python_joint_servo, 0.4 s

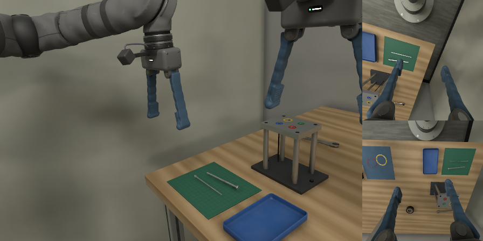R joints 92 34 -84 89 133 -120 98, 573 -165 225, 0 0 -100, 2 100 0, 124. L joints 81 36 -79 97 124 -120 96, 540 158 158, -1 0 -100, 9 100 0, 110. Camera 172 -307 359, 62 70 -34, 72 -69 -10
right.servo_j([1.612, 0.591, -1.471, 1.560, 2.316, -2.092, 1.704])
right.gripper.move(0.124)
left.servo_j([1.414, 0.623, -1.379, 1.699, 2.171, -2.087, 1.679])
left.gripper.move(0.110)

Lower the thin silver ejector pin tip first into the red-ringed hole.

right.servo_j([1.611, 0.592, -1.470, 1.561, 2.315, -2.091, 1.703])
left.servo_j([1.280, 0.402, -1.387, 1.551, 1.956, -1.994, 1.636])
